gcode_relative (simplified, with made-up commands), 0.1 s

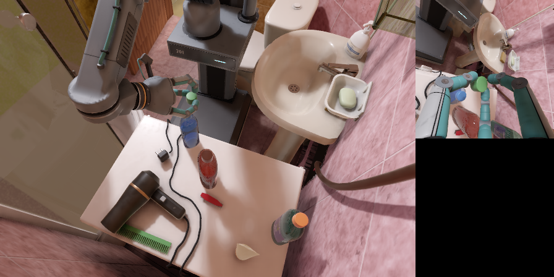R 508 141 230, -67 46 -58, 25 88 40, 24, tips 0 -23 146, 13 7 143, -19 12 146. Camera 876 327 741, -44 -18 -88, -34 94 -2

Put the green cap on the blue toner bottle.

G91 G1 X-0.9 Y-1.6 Z-0.5 A0.0 B0.0 C0.0 S8.5
M100 (thumb) 0.0 -1.1 1.0
M100 (index) 2.2 2.0 1.6
M100 (middle) -2.5 0.2 1.4
